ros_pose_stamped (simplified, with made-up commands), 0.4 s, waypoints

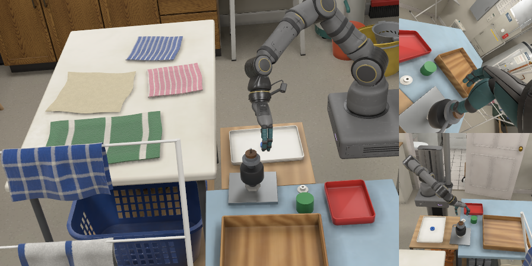R 419 313 192, 8 8 -99, -9 99 8, 53, tips 13 7 105, 18 72 106, 3 72 105. Base. Camera 467 1647 1221, 8 -80 -59, -99 -3 -10
pose: {position: {x: 0.4188, y: 0.3132, z: 0.1918}, orientation: {x: -0.043, y: 0.997, z: 0.039, w: 0.041}}
gripper: {position: 0.0527}
thumb: {thumb_x: 0.0126, thumb_y: 0.0068, thumb_z: 0.1047}
index: {index_x: 0.0179, index_y: 0.0721, index_z: 0.1056}
middle: {middle_x: 0.0032, middle_y: 0.0722, middle_z: 0.1053}
base: {forward: 0.0000, left: 0.0000, turn_left: 0.000}

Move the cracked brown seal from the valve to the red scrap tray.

pose: {position: {x: 0.4628, y: 0.3096, z: 0.1889}, orientation: {x: -0.022, y: 1.000, z: -0.001, w: 0.002}}
gripper: {position: 0.0529}
thumb: {thumb_x: 0.0123, thumb_y: 0.0069, thumb_z: 0.1045}
index: {index_x: 0.0178, index_y: 0.0723, index_z: 0.1056}
middle: {middle_x: 0.0032, middle_y: 0.0724, middle_z: 0.1053}
base: {forward: 0.0000, left: -0.0001, turn_left: 0.000}
